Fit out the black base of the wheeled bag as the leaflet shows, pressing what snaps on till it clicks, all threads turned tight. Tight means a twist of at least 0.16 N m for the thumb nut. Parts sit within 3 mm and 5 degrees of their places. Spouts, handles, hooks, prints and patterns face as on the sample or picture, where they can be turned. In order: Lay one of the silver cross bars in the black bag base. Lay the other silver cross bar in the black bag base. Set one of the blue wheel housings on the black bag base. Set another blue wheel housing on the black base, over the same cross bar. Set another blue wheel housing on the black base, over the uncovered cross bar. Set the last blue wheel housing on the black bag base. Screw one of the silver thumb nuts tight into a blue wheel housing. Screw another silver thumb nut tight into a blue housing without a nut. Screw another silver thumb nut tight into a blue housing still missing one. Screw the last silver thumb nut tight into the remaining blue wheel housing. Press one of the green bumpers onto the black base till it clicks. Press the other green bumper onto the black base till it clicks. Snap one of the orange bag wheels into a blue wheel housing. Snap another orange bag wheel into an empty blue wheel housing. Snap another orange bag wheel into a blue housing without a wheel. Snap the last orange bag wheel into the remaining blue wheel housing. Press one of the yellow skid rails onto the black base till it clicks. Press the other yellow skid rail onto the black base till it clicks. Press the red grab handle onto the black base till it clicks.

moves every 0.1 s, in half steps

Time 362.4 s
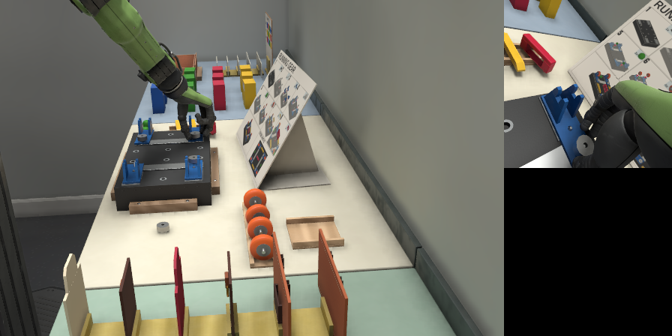C523 R464624593500600500574500568033t514523624i524571626m507571626r490540566e426525528

R496500499504460496500
R497498500503478497500
hold
hold
hold
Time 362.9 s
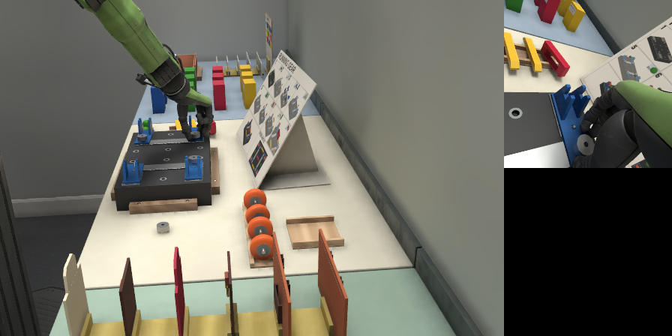C523 R464624593502600501564498577033t514523624i524570626m507571626r490540566e427523527

R497500500500502500500t501505500i500494500m500494500
R497498500499504501500
R497498500t500505500i500494500m500494500
Rt500499500i500494500m500494500
